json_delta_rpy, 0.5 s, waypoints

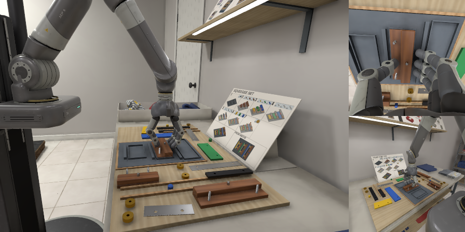R 537 -47 57, 2 1 -100, 99 10 2, 40, tips 0 -33 176, 30 30 178, 0 30 178, -30 30 178. Base. Camera 449 -776 341, 16 96 -23, 99 -16 4

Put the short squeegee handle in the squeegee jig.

{"arm": {"position": {"x": -29.4, "y": -62.9, "z": 36.1}, "rotation": {"roll": -0.3, "pitch": -0.2, "yaw": -25.4}, "grip": 0.28, "thumb": {"thumb_x": 0.0, "thumb_y": -1.0, "thumb_z": 0.0}, "index": {"index_x": 0.0, "index_y": 1.7, "index_z": 0.0}, "middle": {"middle_x": 0.0, "middle_y": 1.7, "middle_z": 0.0}, "ring": {"ring_x": 0.0, "ring_y": 1.7, "ring_z": 0.0}}}
